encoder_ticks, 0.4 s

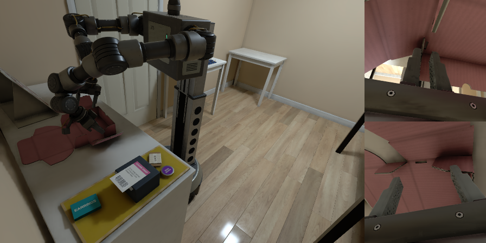R joints 89 18 -110 111 -70 -27 86, 508 -117 886, 33 4 -94, -94 -10 -34, 73. L joints 88 -4 -135 55 -66 53 -26, 497 95 853, -54 -6 -84, 11 -99 0, 14. Torso joints 767. Base. Camera 639 868 1407, -53 -64 -55, -80 59 9
3063,2249,798,3313,1253,1736,3022,73,3055,2001,517,2673,1303,2656,1755,14,767,0,0,2048

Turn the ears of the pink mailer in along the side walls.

3053,2248,792,3309,1260,1721,3020,74,3076,1981,480,2639,1297,2712,1732,14,766,0,0,2048
